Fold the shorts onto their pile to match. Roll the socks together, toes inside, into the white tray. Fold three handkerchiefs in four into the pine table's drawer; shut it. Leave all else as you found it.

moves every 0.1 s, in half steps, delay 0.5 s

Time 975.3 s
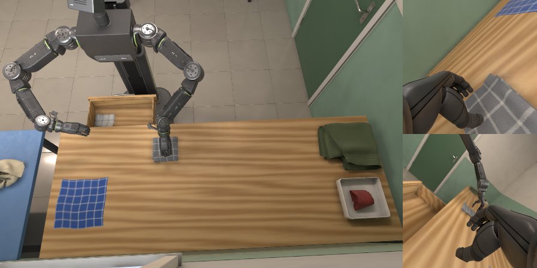C568 R341825388535594500594465500044t513511605i518568606m503568605r489568602l477569592e269773447 L451845367500600500496500600044t512489604i518432605m503432605r489432602l476430592e494769444

L502500503500526500500m500501500
L503498505500532500500m501500500
L501498506500536500500m500501500
L500500507500540500500l500501500
L501500509500542500500t500495500i500503500m500501500e499480494
L501498506500544500500t500499500i500501500m500501500r500501500
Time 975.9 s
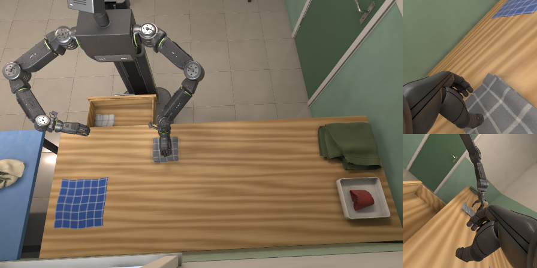C568 R341825388535594500594465500044t513511605i518568606m503568605r489568602l477569592e269773447 L450845368500600500502500600044t513489604i518433605m503432605r489432602l476431592e494769444

L502498508500546500500t500495500i500502500m500501500
L501498506500548500500t500501500i500499500
L501500506498548501500
L501498506498548501500i499500500m500501500r500501500l500501500
L502500508498546501500
